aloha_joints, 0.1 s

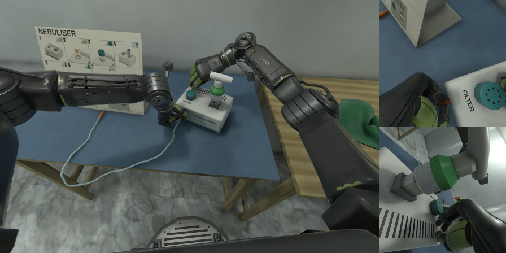R joints 75 20 -57 45 -63 84 70, 610 -74 102, 29 45 -84, -52 81 25, 6, tips 15 38 124, 25 60 126, 6 57 126, -10 40 66, -21 39 60. L joints 94 23 -104 100 75 -66 156, 497 -13 37, 8 -68 -73, -40 -69 60, 0, tips 17 -35 107, 19 -54 110, 7 -45 63, -10 -44 56, -22 -42 50. Torso joints 328. Base. Camera 97 -7 490, 62 -5 -78, -8 -100 0
[1.642, 0.398, -1.814, 1.747, 1.302, -1.159, 2.729, 0.00, 0.017, -0.035, 0.107, 0.019, -0.054, 0.110, 0.007, -0.045, 0.063, -0.010, -0.044, 0.056, -0.022, -0.042, 0.050, 1.306, 0.356, -0.996, 0.778, -1.095, 1.461, 1.215, 0.06, 0.015, 0.038, 0.124, 0.025, 0.060, 0.126, 0.006, 0.057, 0.126, -0.010, 0.040, 0.066, -0.021, 0.039, 0.060, 0.328, 0.000, 0.000, 0.000]

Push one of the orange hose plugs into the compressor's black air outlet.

[1.640, 0.400, -1.816, 1.747, 1.303, -1.160, 2.729, 0.00, 0.021, -0.056, 0.091, 0.026, -0.028, 0.087, 0.006, -0.045, 0.063, -0.010, -0.044, 0.056, -0.021, -0.042, 0.050, 1.296, 0.355, -1.000, 0.773, -1.097, 1.463, 1.216, 0.07, 0.023, 0.038, 0.124, 0.024, 0.058, 0.126, 0.006, 0.055, 0.125, -0.010, 0.040, 0.066, -0.021, 0.039, 0.060, 0.328, 0.000, 0.000, 0.000]
